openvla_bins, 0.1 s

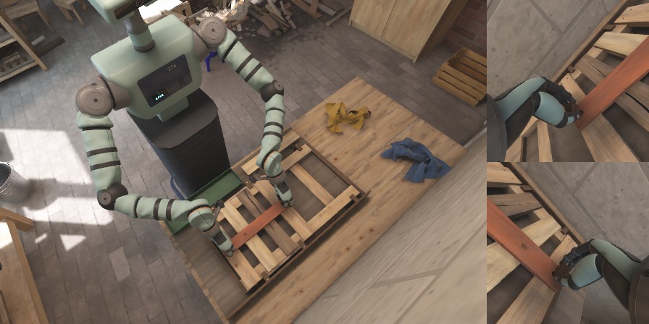R -57 303 968, 7 48 87, 62 66 -42, 14, tips 14 25 104, 21 52 106, 4 51 105. L 150 151 1033, 7 49 87, -61 -67 42, 14, tips 12 -26 104, 20 -52 105, 5 -53 105. Base. Camera 1085, -7 -49 -87

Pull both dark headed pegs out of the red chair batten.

128 128 128 128 128 128 0 128 128 128 128 128 128 128 128 128 128 128 128 128 128 128 2 128 128 128 128 128 128 128 127 128 128 128 128
